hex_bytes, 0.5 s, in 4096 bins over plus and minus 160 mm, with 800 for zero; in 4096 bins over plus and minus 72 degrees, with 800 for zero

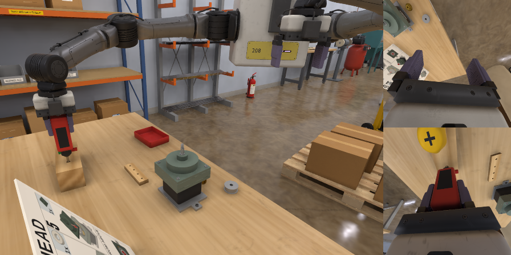R -377 281 607, 0 100 0, 87 1 50, 42. L 263 74 581, 0 100 0, 100 0 -1, 94. Base. Camera 467, 1 41 91, 100 -2 0

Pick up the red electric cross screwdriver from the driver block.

7FE804664800800800A9481A7BE8428008008006CF800800800
